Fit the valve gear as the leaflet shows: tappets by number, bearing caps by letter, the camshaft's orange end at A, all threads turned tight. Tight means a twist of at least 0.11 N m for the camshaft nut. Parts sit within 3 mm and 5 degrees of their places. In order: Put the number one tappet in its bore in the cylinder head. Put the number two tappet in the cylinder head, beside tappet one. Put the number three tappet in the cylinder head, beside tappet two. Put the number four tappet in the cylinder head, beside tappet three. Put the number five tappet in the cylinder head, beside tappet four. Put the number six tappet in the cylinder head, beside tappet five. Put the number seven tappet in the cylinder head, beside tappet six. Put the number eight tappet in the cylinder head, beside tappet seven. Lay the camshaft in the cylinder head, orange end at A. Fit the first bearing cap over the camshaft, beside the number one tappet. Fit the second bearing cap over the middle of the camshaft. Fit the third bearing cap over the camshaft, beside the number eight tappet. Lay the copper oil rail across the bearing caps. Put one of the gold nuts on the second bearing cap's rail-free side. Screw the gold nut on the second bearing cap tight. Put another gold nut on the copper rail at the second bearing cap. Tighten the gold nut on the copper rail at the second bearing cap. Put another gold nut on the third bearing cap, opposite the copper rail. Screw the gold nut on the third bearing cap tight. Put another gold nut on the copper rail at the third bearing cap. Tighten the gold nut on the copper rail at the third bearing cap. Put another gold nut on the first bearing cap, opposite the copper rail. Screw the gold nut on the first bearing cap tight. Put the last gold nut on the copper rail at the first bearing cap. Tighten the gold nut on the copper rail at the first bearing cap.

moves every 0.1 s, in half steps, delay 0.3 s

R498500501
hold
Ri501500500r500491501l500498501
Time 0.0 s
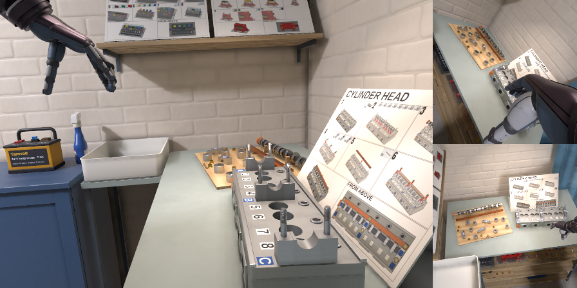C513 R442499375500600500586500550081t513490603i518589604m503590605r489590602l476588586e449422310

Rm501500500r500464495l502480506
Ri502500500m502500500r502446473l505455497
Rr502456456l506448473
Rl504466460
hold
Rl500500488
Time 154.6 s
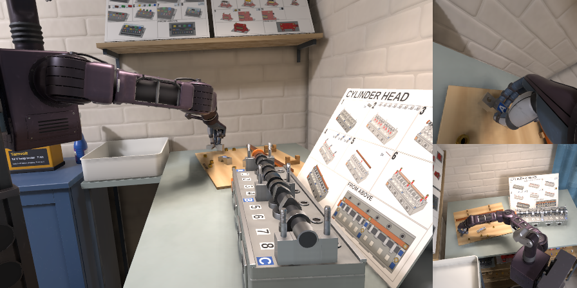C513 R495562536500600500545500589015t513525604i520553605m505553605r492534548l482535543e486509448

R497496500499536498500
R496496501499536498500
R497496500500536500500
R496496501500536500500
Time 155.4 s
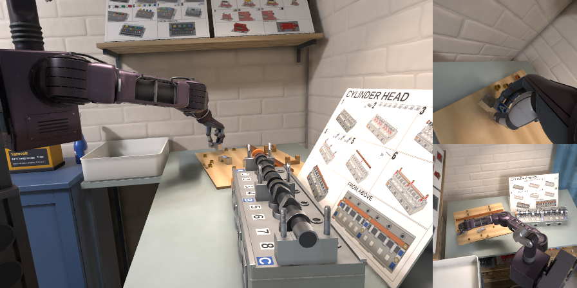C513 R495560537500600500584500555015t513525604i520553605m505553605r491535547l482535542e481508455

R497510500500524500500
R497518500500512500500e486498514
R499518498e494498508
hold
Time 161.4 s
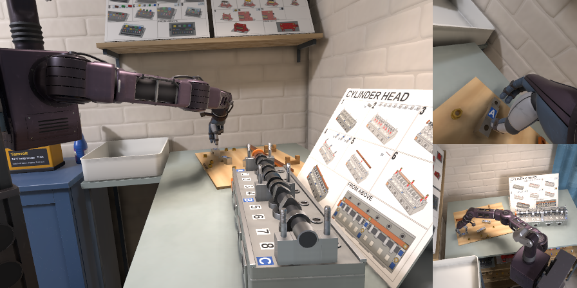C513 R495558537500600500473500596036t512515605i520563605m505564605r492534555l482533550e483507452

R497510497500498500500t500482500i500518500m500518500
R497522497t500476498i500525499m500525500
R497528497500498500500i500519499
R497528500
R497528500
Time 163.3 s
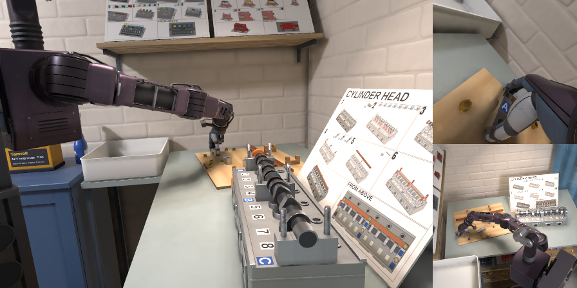C513 R495568536500600500471501596073t512498605i520583605m505584605r492534555l482533550e480513454

Rt501521501i499490501m500494500r500500497l501500498
Rt501520500i499490501m500491500
R497490500i499489501m500490500l501500498
R497474500r500500498l501500498
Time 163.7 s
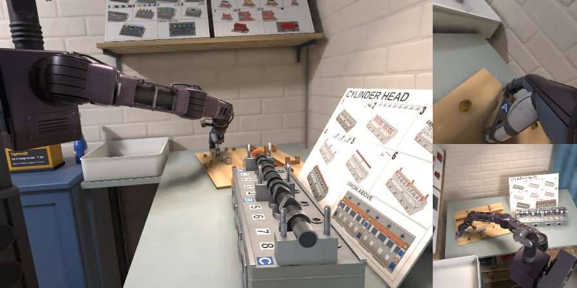C513 R495568536500600500471501596071t513498605i520582605m505582605r492534555l482533550e480513454

R501460492500504500500m500490500r500500498e522472479
R504452476500512500500r500500498l500500498
R510456456500522500500
R513468440500528500500t500519500r500500498l500500498
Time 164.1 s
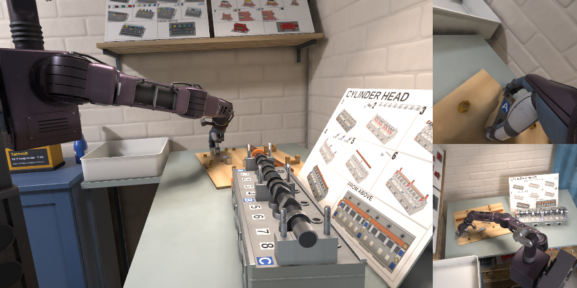C513 R495566536500600499471501596069t513500605i520581605m505582605r492534552l483533547e481512453

R515480430500532500500
R514486429501534502500
R514488429501534502500r500501498l500501499
R514490429498534501500
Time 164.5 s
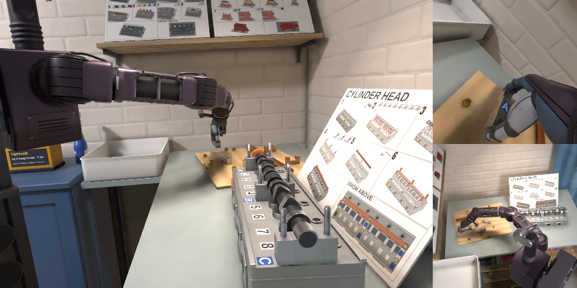C513 R497558528501600500485500599069t513500605i520581605m505582605r492534550l482533545e491505441

R517490429498534501500e518478434
R517490429498536501500
R517490429500536500500r500501499l500501499
R517492429500534500500
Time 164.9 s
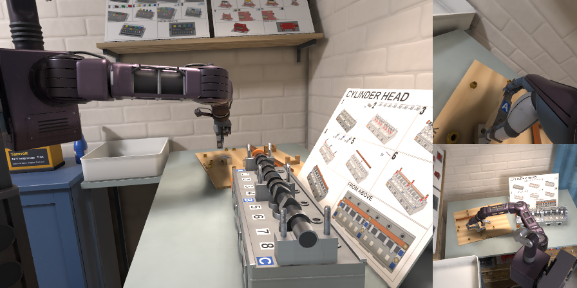C513 R501556514500600500509500600069t512500605i520581605m505582605r492535548l482534544e497501425

R515492430498534501500
R515492433498532501500
R513492440500530500500
R511492447500526500500
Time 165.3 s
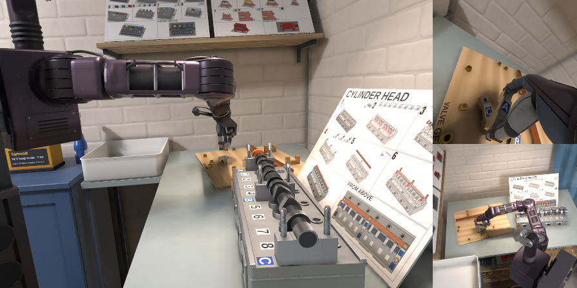C513 R505554499500600500534499594069t512500605i520581605m505582605r492536547l482535543e500498410

R510494458498520501500
R506496469497514500500
R502498480499510498500
hold
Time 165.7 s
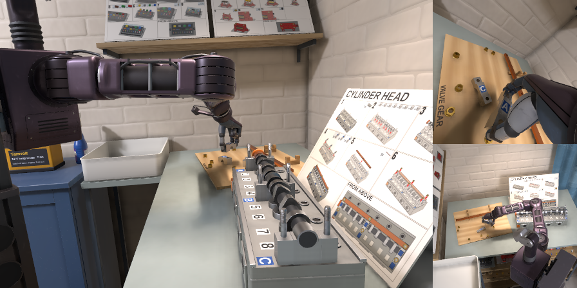C513 R508553486500600501553500585069t512500605i520581605m505582605r492536547l482535543e499498399

R499498498
hold
hold
R498496501
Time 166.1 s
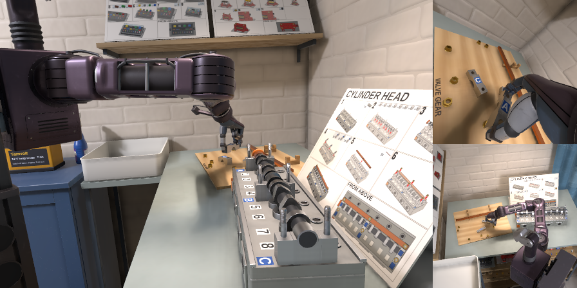C513 R509553481500600500560500580069t512500605i520581605m505582605r492536547l482535543e499498396

R498488501e500486500
R497472500e500468500
R496456501e500454500
R496448501e499450498
R497446500e500448497
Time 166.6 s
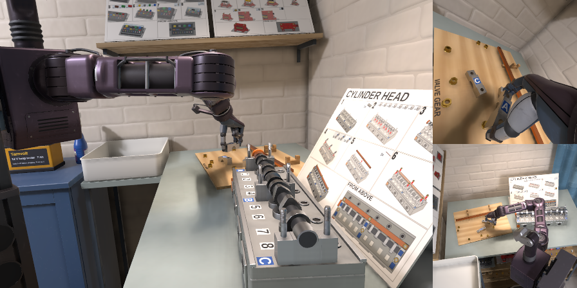C513 R510551482500600500560500580069t512500605i520581605m505582605r492536547l482535543e499497396

R497454500e497454497
R497466500e500464500
hold
hold
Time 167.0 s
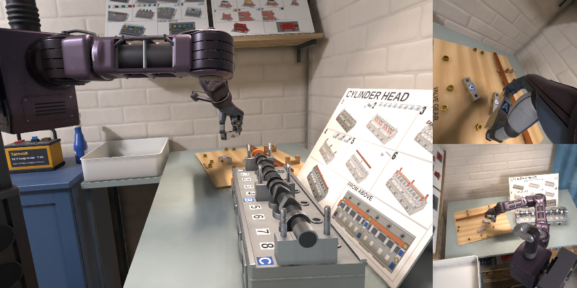C513 R509541482500600500559500580069t512500605i520581605m505582605r492536547l482535543e499487396

hold
hold
hold
Re499510498
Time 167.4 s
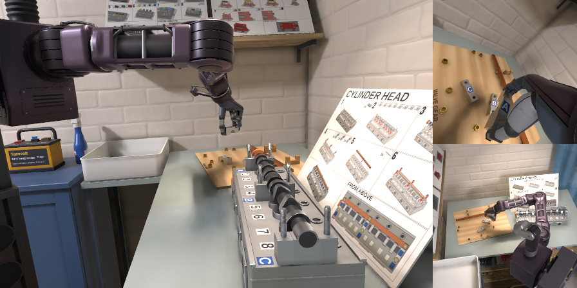C513 R509538481500600500559500580069t512500605i520581605m505582605r492536547l482535543e499482396

Re498524494
Re496536493
Re495540494
Re495538497
Re493540498
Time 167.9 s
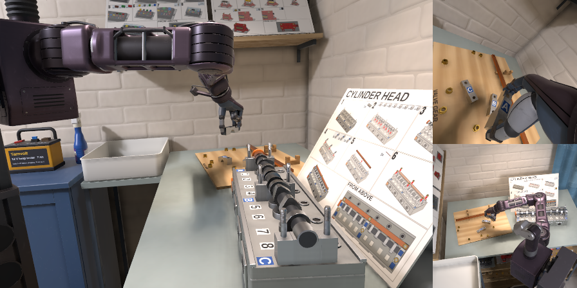C513 R509538482500600500559500580069t512500605i520581605m505582605r492536547l482535543e499484395

Re493540501
Re492542499
R501498494e491536492
R505494478
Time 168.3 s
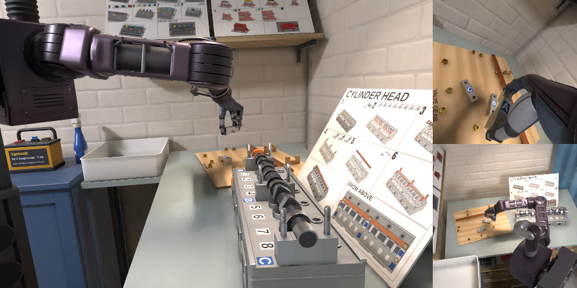C513 R509538482500600500559500580069t512500605i520581605m505582605r492536547l482535543e498493395

R511488460
R516484440
R520480427
R524478413
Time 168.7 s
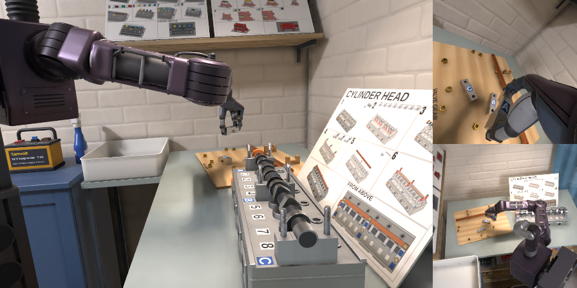C513 R510537480500600500559500580069t512500605i520581605m505582605r492536547l482535543e496499393

R525478410498504501500
R522480420500512500500
R518484436500522500500
R512488454500530500500
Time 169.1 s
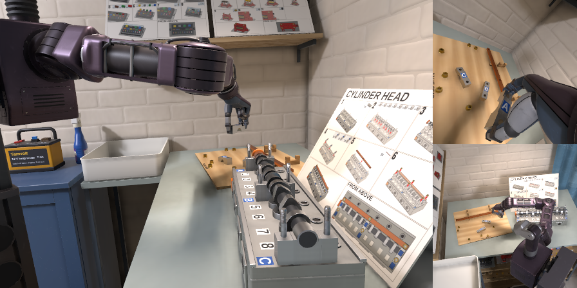C513 R515534465500600500559500580069t512500605i520581605m505582605r492536547l482535543e494492379

R509490464498534501500
R511492466498534501500
R511492466500534500500
R511490466500534500500
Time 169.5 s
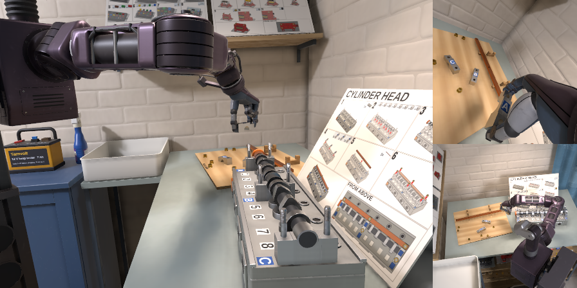C513 R519531451500600500570500571069t512500605i520581605m505582605r492536547l482535543e489485368

R509490467500534500500
R509490467500536500500
R509492467499536498500
R509492467497534500500
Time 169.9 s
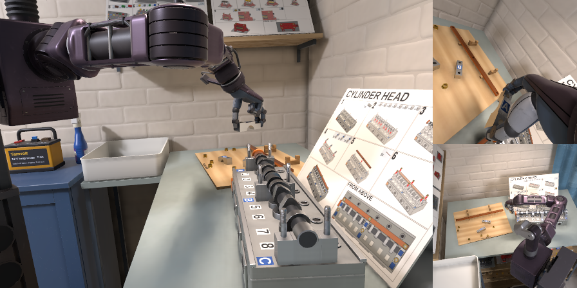C513 R521529444500600500585500552069t512500605i520581605m505582605r492536547l482535543e488482365

R509492467498534501500
R509492467500534500500
R508498465500534500500
R509504467500530500500
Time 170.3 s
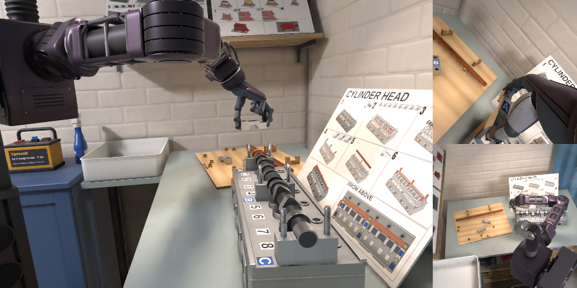C513 R523528436500600500596500529069t512500605i520581605m505582605r492536547l482535543e486480363

R507510474500522500500
R503516487
R499518498497504500500
hold
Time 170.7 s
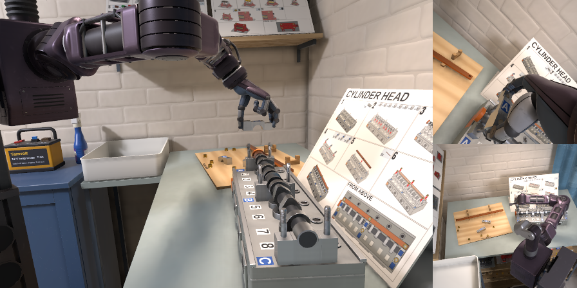C513 R526527429499600501600501506069t512500605i520581605m505582605r492536547l482535543e485479361

hold
hold
R497498500
hold
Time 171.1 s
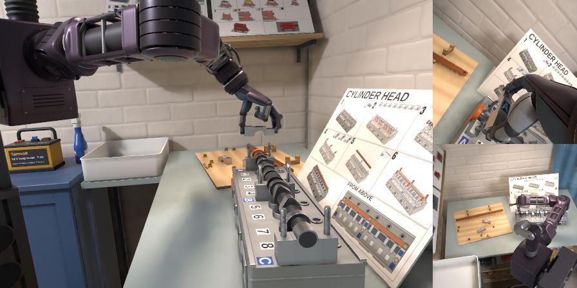C513 R526530427500600500600500500069t512500605i520581605m505582605r492536547l482535543e486480361

R498504501
R498512504499500498500
R498518504
R497516503
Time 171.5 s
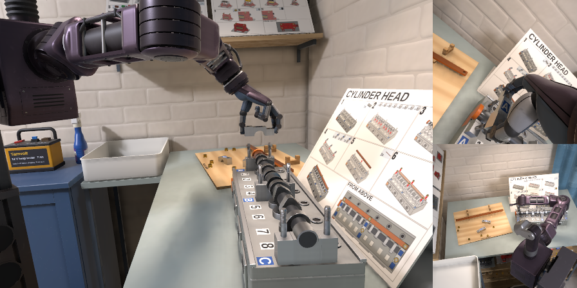C513 R526530427500600500600500500069t512500605i520581605m505582605r492536547l482535543e485479361

R498510501
R498504501
hold
hold
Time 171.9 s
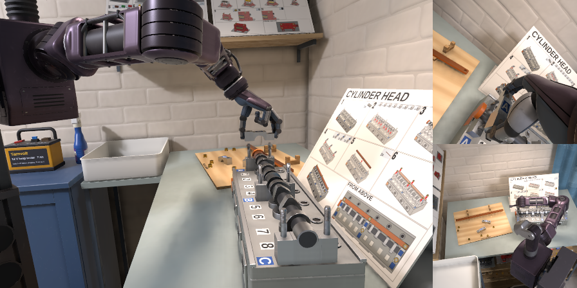C513 R526534428500600499600500500069t512500605i520581605m505582605r492536547l482535543e486480362

hold
hold
hold
R500498503
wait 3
R498500501
R497502503500502497500
R497504503
R496508501499500498500
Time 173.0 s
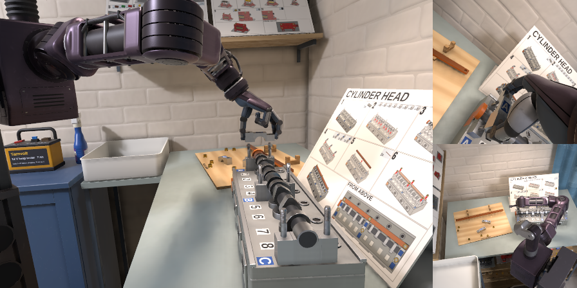C513 R526534428500600499600500500069t512500605i520581605m505582605r492536547l482535543e486481362

R497510500
R498512501t501519500i501490501m499490500
R498512501
R498510501
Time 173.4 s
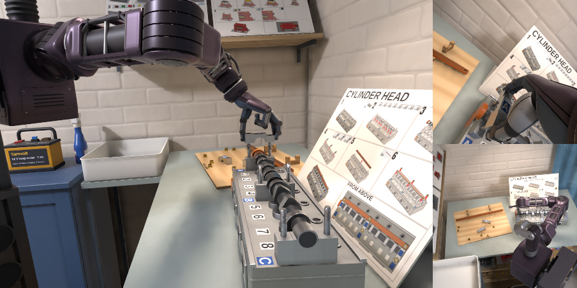C513 R526535428501600499600499500069t512500605i520581605m505582605r492536547l482535543e486481362

R498510501
R498510501
R498510501
R498510501
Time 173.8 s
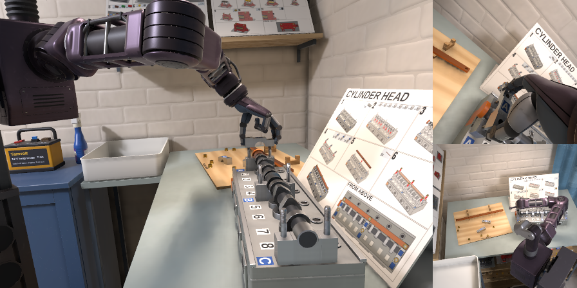C513 R526538428501600499600499500069t512500605i521581605m505582605r492536547l482535543e486482363

R498512501
R498512501
R498498501
hold
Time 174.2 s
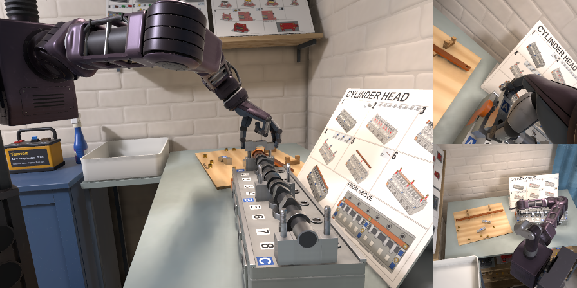C513 R526540428502600499600498500069t512500605i521581605m505582605r492536547l482535543e487482363

hold
hold
hold
Rt502519501i499490502
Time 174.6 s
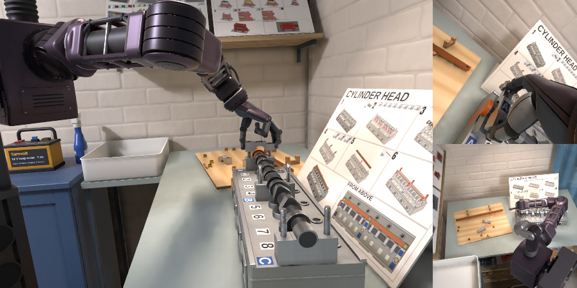C513 R526540428502600499600498500069t512500604i521581605m505581605r492536547l482535543e487483363

hold
R498500501
R497502500
R496506501
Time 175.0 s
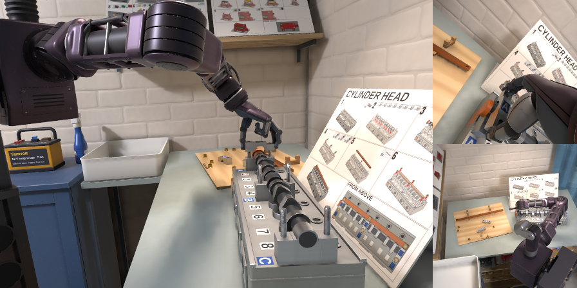C513 R526540428501600499600499500069t512500604i521581605m505581605r492536547l482535543e487483363

R497510503
R498512501
R498510501
R498510501
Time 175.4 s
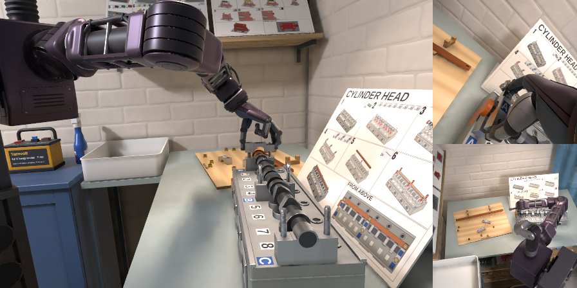C513 R526541428501600499600499500069t513499605i521581606m505581605r492536547l482535543e487483363

R498510501
R498508501t500519500i499489501m500491500
hold
hold
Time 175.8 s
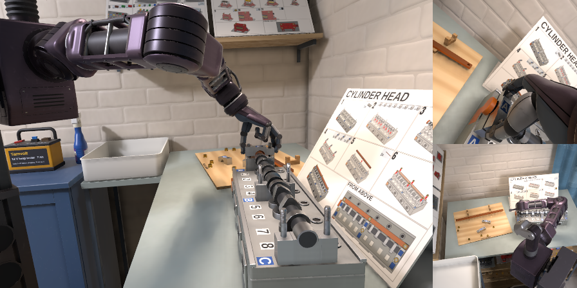C513 R526544428501600499600499500069t513499605i521581606m505581605r492536547l482535543e487483364

hold
R498500501t500510501i500495501m500495500
Rt501500500i500500501m500499500
Rt500498500i500502500m500502500
Rt500496500i500503500m500504500
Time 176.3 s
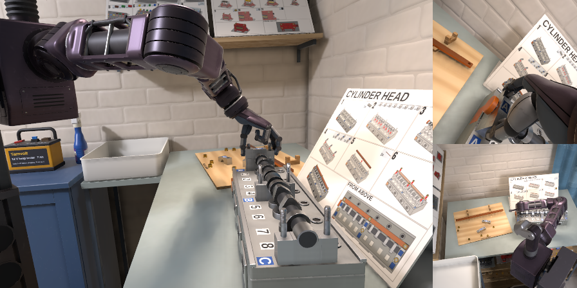C513 R526545428501600499600499500069t513499605i520581606m505581605r492536547l482535543e487484364

Rt500492499i500505499m500508500r500500501l500500501
Rt500492499i500506499r500497503l500499503
Rt500495499m500504500r500498505
Rr500499503l501498504
